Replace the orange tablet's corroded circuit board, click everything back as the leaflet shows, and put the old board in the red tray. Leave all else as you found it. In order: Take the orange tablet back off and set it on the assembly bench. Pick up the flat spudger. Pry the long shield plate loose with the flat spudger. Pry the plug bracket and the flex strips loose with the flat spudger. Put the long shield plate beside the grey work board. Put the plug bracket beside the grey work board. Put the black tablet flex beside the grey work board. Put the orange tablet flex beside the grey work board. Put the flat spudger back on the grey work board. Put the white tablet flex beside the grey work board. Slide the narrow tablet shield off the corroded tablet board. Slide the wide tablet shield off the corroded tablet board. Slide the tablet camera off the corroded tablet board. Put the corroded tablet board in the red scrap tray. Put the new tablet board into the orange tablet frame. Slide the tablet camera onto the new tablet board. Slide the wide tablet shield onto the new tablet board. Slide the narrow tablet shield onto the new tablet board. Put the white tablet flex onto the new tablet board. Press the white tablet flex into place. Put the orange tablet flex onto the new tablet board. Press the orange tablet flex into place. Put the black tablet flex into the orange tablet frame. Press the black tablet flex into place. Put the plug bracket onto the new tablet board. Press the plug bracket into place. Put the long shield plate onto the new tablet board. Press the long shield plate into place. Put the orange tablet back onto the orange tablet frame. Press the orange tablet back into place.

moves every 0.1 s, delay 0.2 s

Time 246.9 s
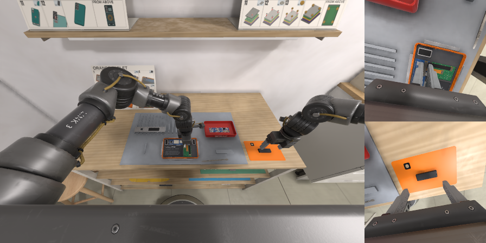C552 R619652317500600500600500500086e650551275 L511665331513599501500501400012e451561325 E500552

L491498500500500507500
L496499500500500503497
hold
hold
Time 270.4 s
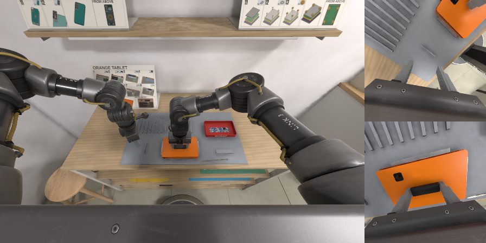C552 R498662323499600500600501501069e553566324 L443644324500600500543500410060e391543315 E500552

R500509500
R500510500
R500513500
R500515500
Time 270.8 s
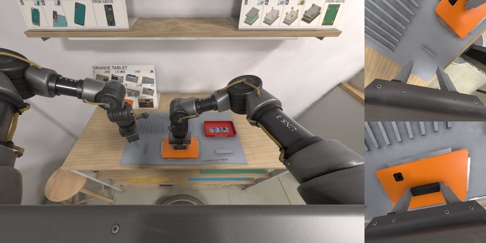C552 R498664324500600500600500500069e553567324 L442643324500600500543500410060e391543315 E500552

hold
hold
hold
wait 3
R500511500
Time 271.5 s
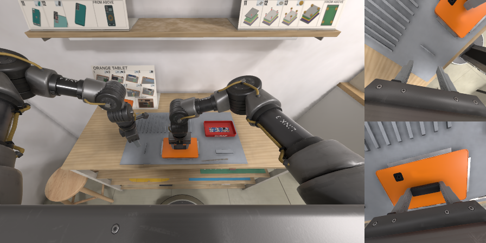C552 R498664324500600500600500500069e552568325 L442643324500600500543501410060e391544316 E500552

R500507500
R500504500
R500501500500500500517
R500500500
hold
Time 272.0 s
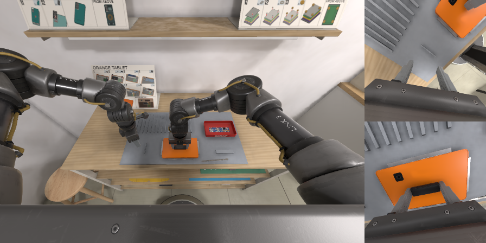C552 R498664324500600500600500500069e553568324 L442643324500600500543500410060e391543315 E500552

hold
hold
R500499499
R500498499
R500499499
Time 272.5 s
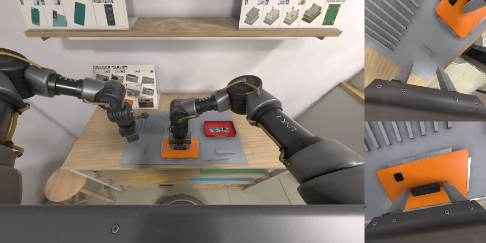C552 R498664324500600500600500500086e553568324 L443643324500600500543500410060e391543315 E500552

R500501500
R501503500
hold
R500502500
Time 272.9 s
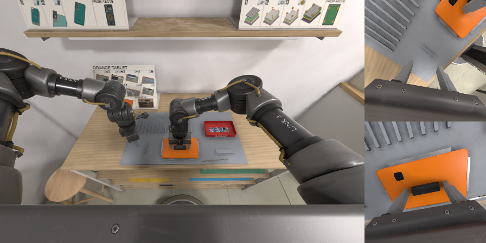C552 R498664323500600500600500500086e553567324 L443643324500600500543500410060e391543315 E500552

R500501500
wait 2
R500496500
R501490499500500500514
R505480499
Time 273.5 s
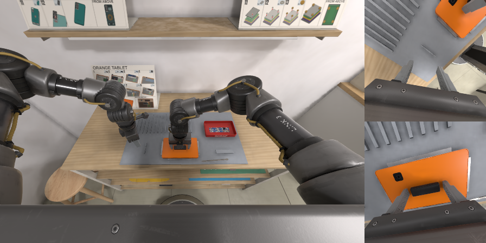C552 R499664323500600500600500500086e553568324 L443643324500600500543500410060e391543315 E500552

R512474498
R526471496e527476505
R540473494e535466505
R551474492e546465503
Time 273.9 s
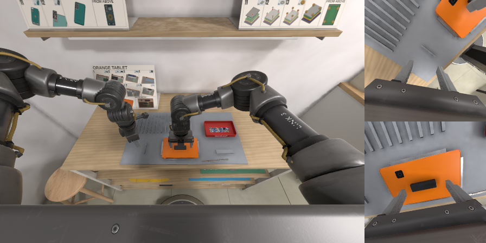C552 R501657323500600500600500500100e556563325 L443644324500600500543500410060e392543315 E500552

R555475491e552472499
R555477490e553480495
R552478491e551481492
R541483493e541484492
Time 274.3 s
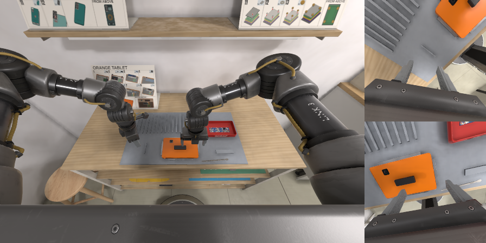C552 R518647320499600501600501500100e573551326 L443643324500600500543500410060e391543315 E500552

R528489496
R513495498
R505499499
hold
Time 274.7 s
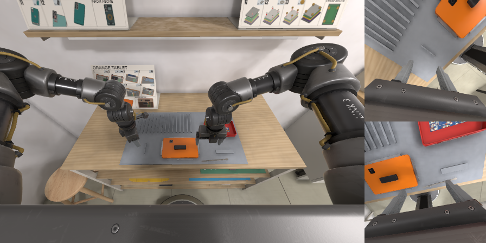C552 R535640317499600501600501500100e589545323 L442643324500600500543500410060e391543315 E500552

hold
hold
hold
hold
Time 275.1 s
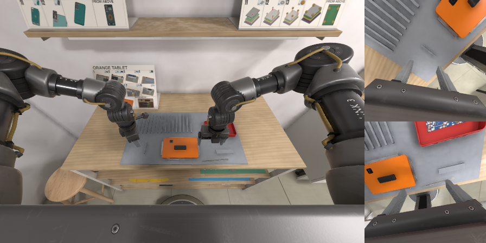C552 R536640317500600500600500501100e591545322 L443644324500600500543500410060e392543315 E500552

hold
hold
hold
hold
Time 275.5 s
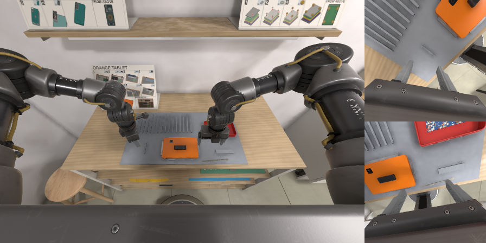C552 R536640317500600500600500500100e591545322 L443644324500600500543500410060e391543315 E500552

hold
hold
hold
hold
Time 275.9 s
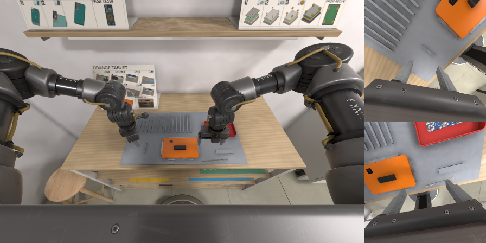C552 R536640317500600500600500500100e591545322 L443644324500600500543500410060e391543315 E500552

done
